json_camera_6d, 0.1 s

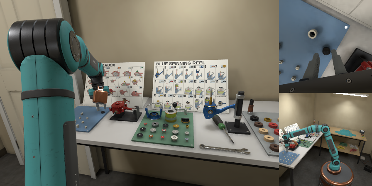R -224 87 996, 7 94 33, 92 -19 33, 29. Base. Camera 430, -7 -94 -33
{"arm": {"position": [-0.224, 0.087, 0.996], "rotation": [-0.373, -0.284, 0.883, 0.925, -0.191, 0.330], "gripper": 0.029}, "base": [0.000, 0.000, 0.000]}

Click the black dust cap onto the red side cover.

{"arm": {"position": [-0.222, 0.089, 0.997], "rotation": [-0.373, -0.283, 0.883, 0.925, -0.191, 0.329], "gripper": 0.029}, "base": [0.000, 0.000, 0.000]}
